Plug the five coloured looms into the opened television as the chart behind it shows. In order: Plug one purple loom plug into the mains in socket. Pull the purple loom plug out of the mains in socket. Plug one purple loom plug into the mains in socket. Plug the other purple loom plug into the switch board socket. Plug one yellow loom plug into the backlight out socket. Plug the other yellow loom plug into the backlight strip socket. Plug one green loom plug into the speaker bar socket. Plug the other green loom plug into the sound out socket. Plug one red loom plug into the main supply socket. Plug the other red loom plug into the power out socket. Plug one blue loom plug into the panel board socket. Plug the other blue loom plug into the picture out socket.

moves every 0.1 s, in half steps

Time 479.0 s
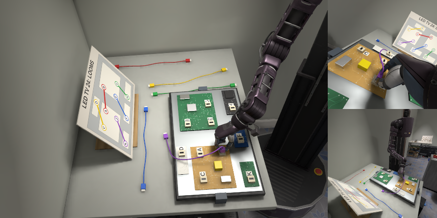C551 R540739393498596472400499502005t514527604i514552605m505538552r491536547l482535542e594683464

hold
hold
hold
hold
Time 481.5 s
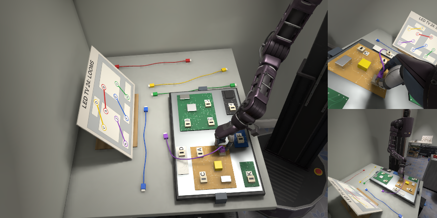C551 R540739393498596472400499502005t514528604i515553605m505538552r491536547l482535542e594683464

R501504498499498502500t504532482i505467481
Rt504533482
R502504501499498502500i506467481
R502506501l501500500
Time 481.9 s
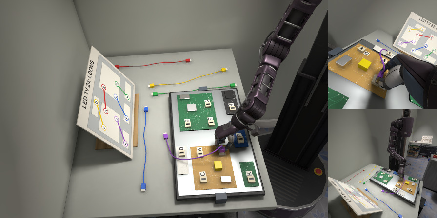C551 R540740393498596472400498501004t514529604i513553605m505538553r491536547l481535543e594683465

R502508501499498502500
R502508499
R502510501
R500510500500500500500
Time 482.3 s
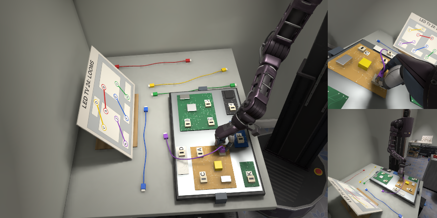C551 R540740393497596471400497500004t515529604i513553605m505538553r491536547l482535543e594683465

hold
hold
hold
hold
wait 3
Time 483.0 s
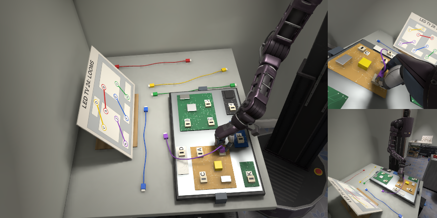C551 R540740393497596471400497500004t515529604i513553605m505538553r491536547l482535543e594683465

hold
Rt501532482i507466480
hold
hold
hold
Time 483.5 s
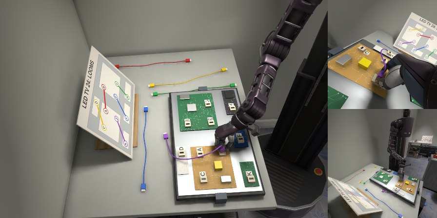C551 R540741393497596471400497500004t513529604i513553605m505538553r491536547l482535543e594683465

hold
hold
hold
hold
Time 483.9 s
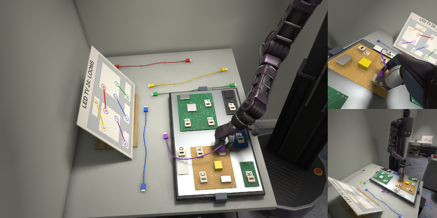C551 R540741393497596471400497500004t512529604i513553605m505538553r491536547l482535543e594683465

hold
R503510497501504502500e499500496
R505512497505506506500t506537478i508462475e500500492
R505514497t506538476i508461473e498500491
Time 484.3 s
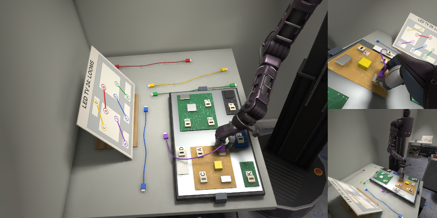C551 R540741393495596472400495502004t512529603i513553605m505538553r491536547l482535543e594683464

R505518497503504503500e495500494
R502516499t506537477
Rt505536478i509459472
Rt505534479
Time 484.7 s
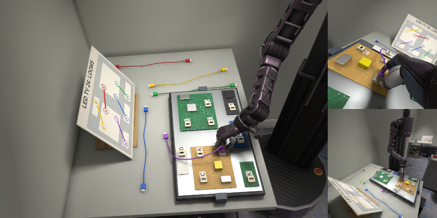C551 R541741393492596473400493503003t513531603i513555605m505538553r491536547l482535543e593683464

hold
hold
R500514500t507540471i511454464
R500514500502500501500t507542469i512453461
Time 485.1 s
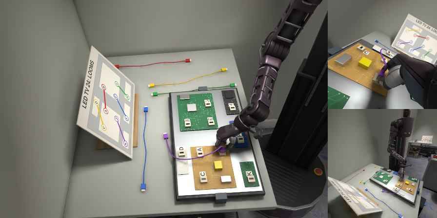C551 R541741393492596473400493503002t513532602i513555604m505538553r491536547l482535543e593683464

R500514500504500501500t507542468i512453460
R500514500504500501500t507540470i512451460
R498514499t507537472i513449460
R496514499501500502500
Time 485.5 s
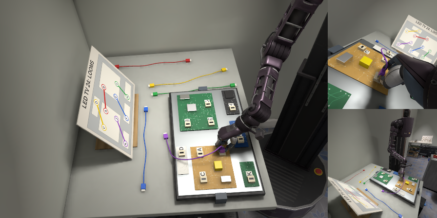C551 R542742393491596474400492503000t513536601i513559604m505538553r491536547l482535543e594683464

R496516499t506535474i513448459
R496516501502500501500
R494516500
R492516500
Rt508538469i513449464
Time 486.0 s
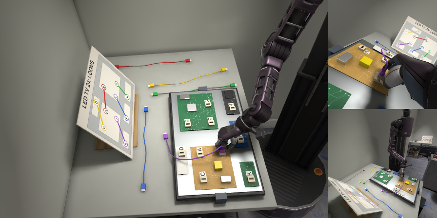C551 R542742393490596474400490502000t513536601i512559603m505538553r491536547l482535543e594683464

R492516500
R494518500
R496516501
R498516501
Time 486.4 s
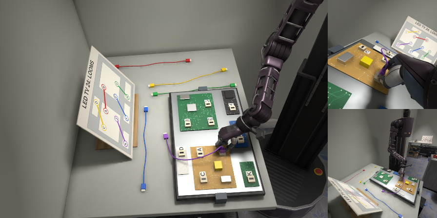C551 R542742393490596474401490502000t514538600i512561604m505538553r491536547l482535543e594683463

R499516502
R498516501
Rt506533473i513445463
R491514502t506530475i514444462
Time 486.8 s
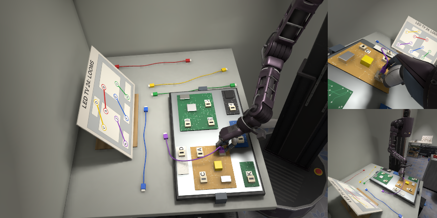C551 R543742392490596474401490502000t515542598i512565604m505538553r491536547l482535543e595683464

R487514500
Rt506530474i514444463
hold
hold
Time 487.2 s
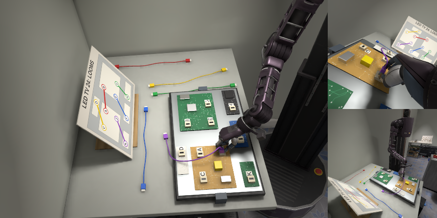C551 R543742392490596474401490502000t515542598i512565604m505538553r491536547l482535543e594683463

R493512502502498507500t504526480i512447470m500500499
R495512503502496515500t503523484i511449475e500500506
R498510501502496513500t503521487i510451478e498498506
R498508501502498509500t502518489i509453480
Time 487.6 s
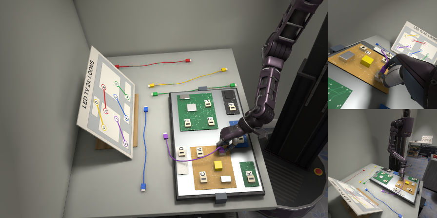C551 R543743393483595474402483499000t516542598i511565605m505538552r491536547l482535543e595683465

R496508501503500505500t501517490i509454481
Ri508456482
Rt501518490i508458483
Rt501518490i508460483
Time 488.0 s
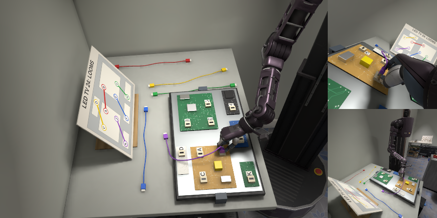C551 R542742393481595474402480499000t516539600i512562605m505538552r491536547l482535543e595683465

Ri507460484
hold
Ri507462485
R500510500500500500500t503530478i510453473m500500501
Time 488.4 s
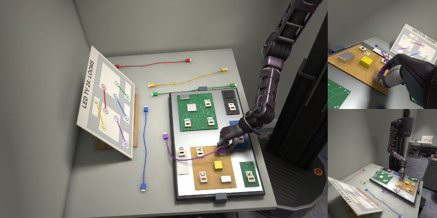C551 R542742393481595474402480499000t516538600i512561606m505538552r491536547l482535543e595683465

R502512499501498502500t504533474i511450468
R502514499501498504500t505534473i512450467
R501512498501498504500t505532475i512449467
R500512500501498504500t504529477i512447466
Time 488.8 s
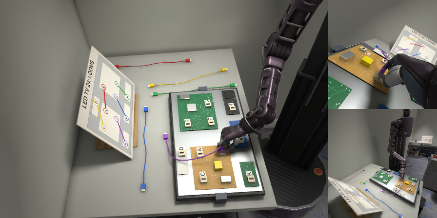C551 R543743393479594474403477497000t516542598i511564605m505538553r491536547l482535543e596683465

R498512499502498507500t504528478i513446466
R498512499
R498512499501500502500t503527480
R498512499501500502500
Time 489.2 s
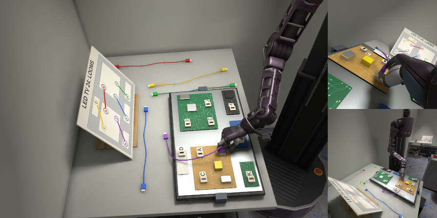C551 R543743393476593474404474496000t516543598i511565604m505538553r491536547l482535543e596683465

R498512499
hold
Rt502525481i513444466
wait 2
R498512499501498502500
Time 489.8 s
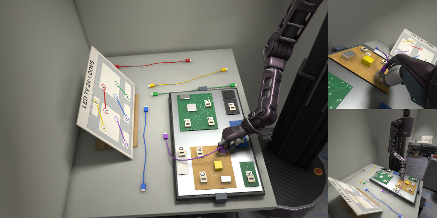C551 R543743393474593474404472495000t516544598i511566604m505538553r491536547l482535543e597683465

R500514500501496504500
R502516501501496504500
R500518500t502523483i513443466
Rt503524481i513443468
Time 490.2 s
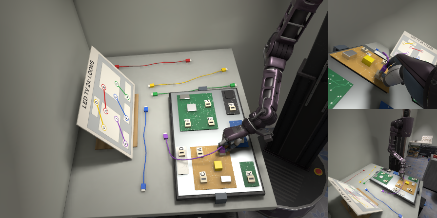C551 R544744393472592473405469493000t516546597i511568604m505538553r491536547l482535543e597683465

hold
R498514499501500498500
hold
hold
R501516498504498501500t503525480i514441465
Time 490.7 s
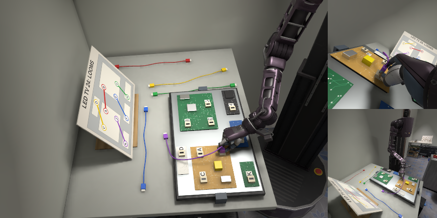C551 R544744393472592472405469493000t517546597i511568604m505538553r491536547l482535543e597683465

R502518499505496504500t504526477i515440462
R502518499
R501518498504498499500
R499518498t503523480
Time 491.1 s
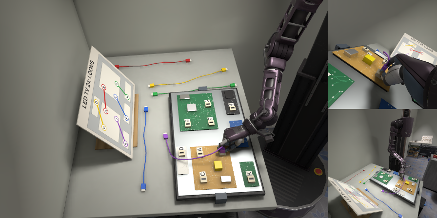C551 R544745393470591473406466490000t517549595i511571603m505538553r491536547l482535543e597683465

R494516498
R492514498501500498500
hold
R495516496
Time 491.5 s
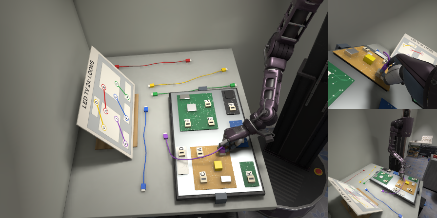C551 R545745393469591473407466489000t517549595i511571602m505538553r491536547l482535543e597683465

R499516498
R501514498e494500498
R502514499e489498501
hold
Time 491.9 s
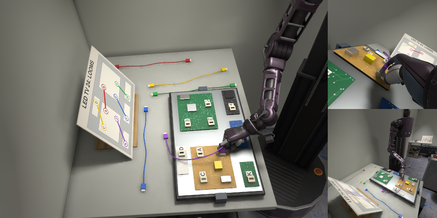C551 R545745393469591474407465490000t517550595i511572602m505538553r491536547l482535543e596683465

R501512498
R499512498
R497510497
hold
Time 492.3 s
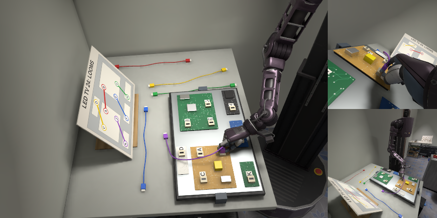C551 R545745393469591474407466489000t517550595i511572602m505538553r491536547l482535543e596683465

hold
R497512497
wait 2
R499512498505500497500t503521481i515437464
R501514498507498498500t502521483i514437466
R501516496507496498500
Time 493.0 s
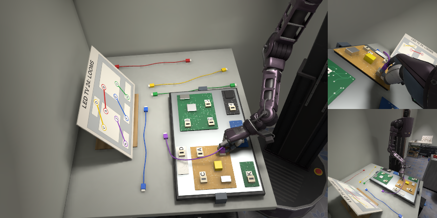C551 R545746393469592475407466488000t517550595i511572602m505538553r491536547l482535543e596683465

R503516497t502519484i514438467
hold
R501516496502500499500
Rt502518485i514438468
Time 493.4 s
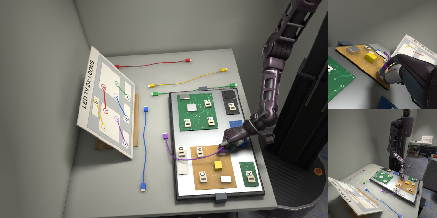C551 R545746393469592476407465486000t518550595i511572602m505538553r491536547l482535543e596683465

hold
R501514496501500496500
hold
hold
R501518496t501514490i512441475m500500499l499500500
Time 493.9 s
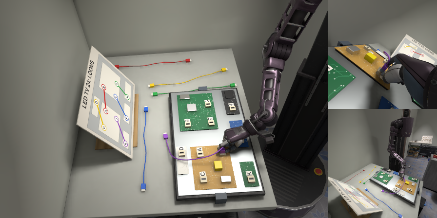C551 R545746393469592476407465486000t518550595i511572602m505538553r491536547l482535543e595683465

R501520496t500510494i511445480
Rt499508496i510447483
Rt499506498i509448485
R501512496t499504498i509450486
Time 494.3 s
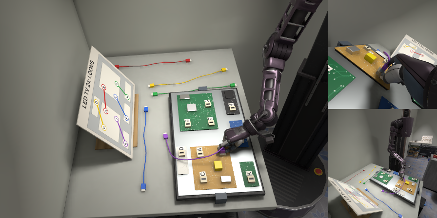C551 R545746393469592476407465487000t518549595i511572603m505538552r491536547l481535543e595683465

R503504497t498504498i508451486
R505500497i508453486
R507498496i508456486l501500500
Rt498508496
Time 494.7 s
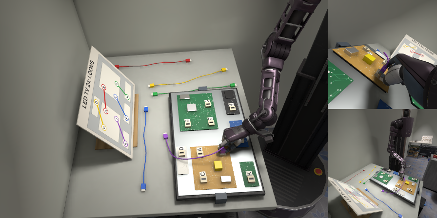C551 R544745393469592477407466487000t517544598i511566605m505538552r491536547l481535543e595683466

hold
hold
Rt499509495i507459486
hold
Ri507460486
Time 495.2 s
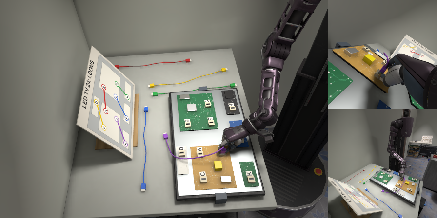C551 R544744393470592477407466487000t517543598i511566606m505538552r491536547l481535543e595683466

hold
R507504498t498505497i506463488m500500501r500500501
R501500498t497490503i504479496m500499504r501498502l501498502
R498498499t496472506i502498500m500497507r501497505l501498505
Rt495468505i500507499m500499506r500498507l501498506
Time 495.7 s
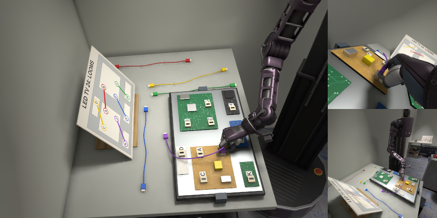C551 R543744393470593477407466487000t517538599i512563606m505537556r492534549l482534545e595683466

Rt494464505i500509499m500500505
R502502499499500502500t497478501i500508499m500501504l500500503
Rt499489500i500503500
R497498497t501500500r500500501l500500501
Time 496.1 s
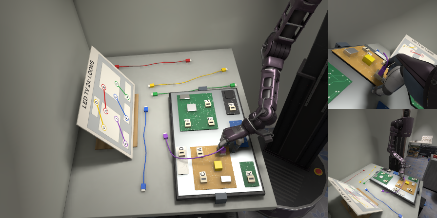C551 R543744393470592477407466486037t512505604i513572605m505536562r491533555l482533550e595683466

R494498498t500503500i500499500
R494496498
Ri500499500
hold
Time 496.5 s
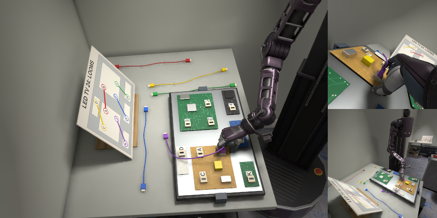C551 R542744393470592477407466486033t512508604i513571605m505537562r491533555l482533550e594683466

hold
Rt500505500i500495500
hold
Rt500505500i500495500
Rt500504500i500495500
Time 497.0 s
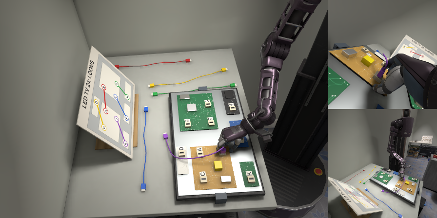C551 R542743393469592477407466486027t512512604i513566605m505537562r491533555l482533550e594683466

Rt500504500i500495500
Rt500504500
Rt500501500
Rt501510498i501490498m500500499r500501499l501500499
Rt502520496i503480495m500500497r500500498l501500498
